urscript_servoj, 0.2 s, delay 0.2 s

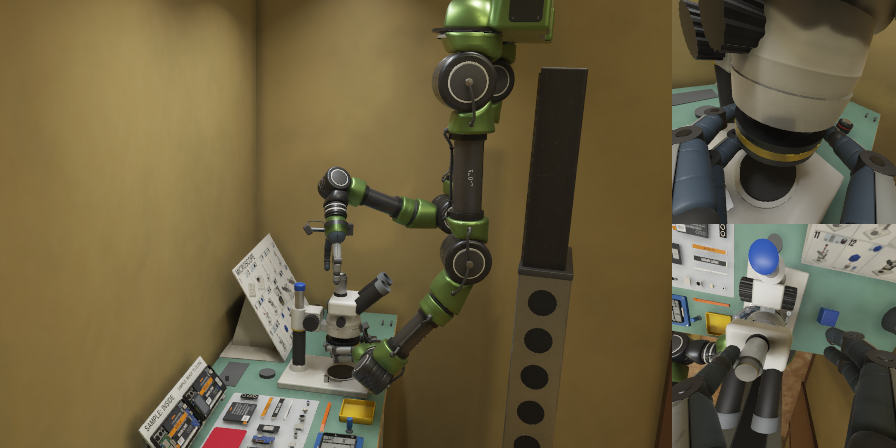R joints -29 6 105 41 -103 105, 412 45 1070, 2 1 -100, 44 -90 0, 94, tips 0 -58 145, 12 53 147, -12 52 147. L joints 18 -10 51 83 -91 -40, 364 77 884, 77 -62 -16, -61 -79 10, 71, tips 0 46 145, 12 -53 147, -12 -32 146. Torso joints 832. Base. Camera -105 1579 1591, 31 -92 -23, -95 -32 3
servoj([-0.5096, 0.1045, 1.8354, 0.7175, -1.8004, 1.8404]) # right
rq_move(66) # right
set_thumb([0.000, -0.058, 0.145]) # right
set_index([0.012, 0.053, 0.147]) # right
set_middle([-0.012, 0.052, 0.147]) # right
servoj([0.3069, -0.1822, 0.8836, 1.4524, -1.5944, -0.6950]) # left
rq_move(112) # left
set_thumb([0.000, 0.046, 0.145]) # left
set_index([0.012, -0.053, 0.147]) # left
set_middle([-0.012, -0.032, 0.146]) # left
set_torso([0.832])
set_base([0.000, 0.000, 0.0000])

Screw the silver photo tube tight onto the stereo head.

servoj([-0.4376, 0.0725, 1.8758, 0.7281, -1.8497, 1.7951]) # right
rq_move(79) # right
set_thumb([0.000, -0.051, 0.146]) # right
set_index([0.012, 0.053, 0.146]) # right
set_middle([-0.012, 0.053, 0.147]) # right
servoj([0.3124, -0.1875, 0.8929, 1.4455, -1.5977, -0.6933]) # left
rq_move(142) # left
set_thumb([0.000, 0.032, 0.145]) # left
set_index([0.012, -0.030, 0.146]) # left
set_middle([-0.012, -0.030, 0.146]) # left
set_base([0.000, 0.000, -0.0001])
